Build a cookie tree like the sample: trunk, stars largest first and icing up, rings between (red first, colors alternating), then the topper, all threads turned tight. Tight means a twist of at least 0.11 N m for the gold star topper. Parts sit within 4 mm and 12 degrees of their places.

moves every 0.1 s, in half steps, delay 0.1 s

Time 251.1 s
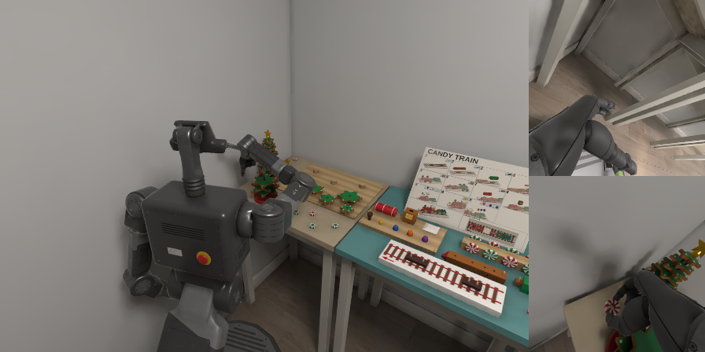C529 R467669571483598501505500600014t515524624i516563625m506544568r490541561l479541555e531651498 L456793476586522453461467414096t515512623i521394624m504394625r487393622l472396602e371716445

R548396475498466501500m500500497r500501497l500500498
R552398473498468501500
R556402474500470500500m500500497l500501498
R563410470500472500500m500501498r499501499
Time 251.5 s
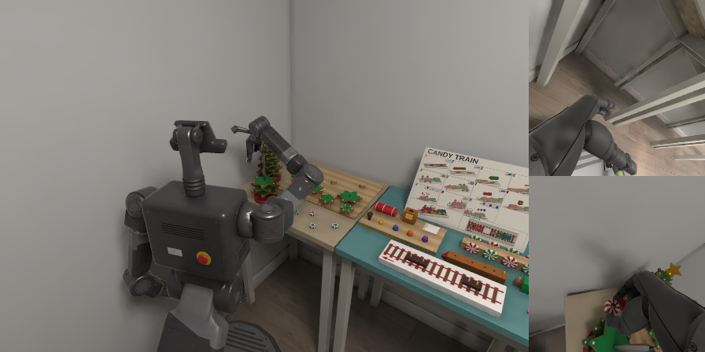C529 R476649566483598497482500598014t515525624i516563625m506544565r490541558l479541552e537642496 L456793476586522453461467414096t515512623i521394624m504394625r487393622l472396602e371716445

R570430470500478500500
R570458470500486500500
R553488477r500501499
R531506486
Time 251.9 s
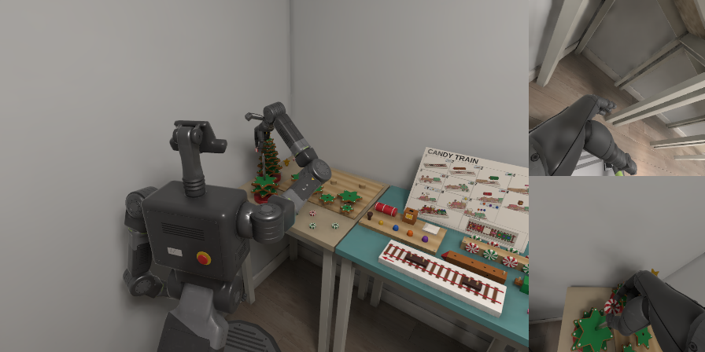C529 R489635560483598495467499595015t515525624i516563625m506545563r490542557l478542551e544636492 L456793476586522453461467414096t515512623i521394624m504394625r487393622l472396602e371716445

R511510495
hold
hold
hold
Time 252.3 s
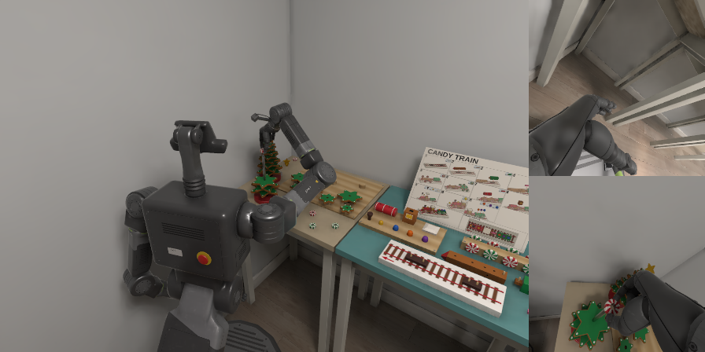C529 R493636558484598495467500594015t515525624i516563625m506545563r490543556l478542551e546638490 L456793476585522453461467414096t515512623i521394624m504394625r487393622l472396602e371716445

hold
hold
hold
R497500499
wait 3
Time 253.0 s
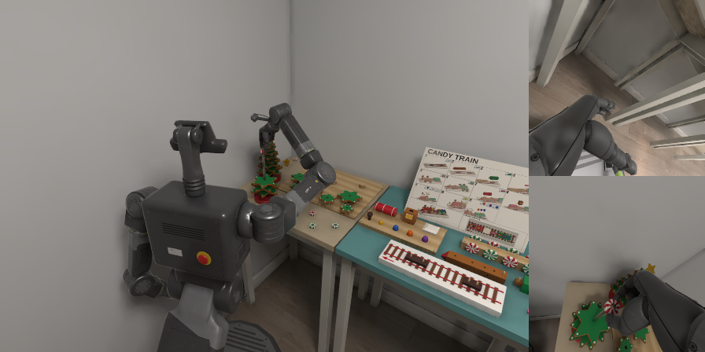C529 R493636558484599495467500594015t515525624i516563625m506545563r490543556l478542551e546638490 L456793476585522453461467414096t515512623i521394624m504394625r487393622l472396602e371716445

R501500502t501513497i502488497e502494499
R500502504t501511498i501490498e502494499
R500508504t501509498i501492498
R499516503t501508498
R500522500t500507499i501492498
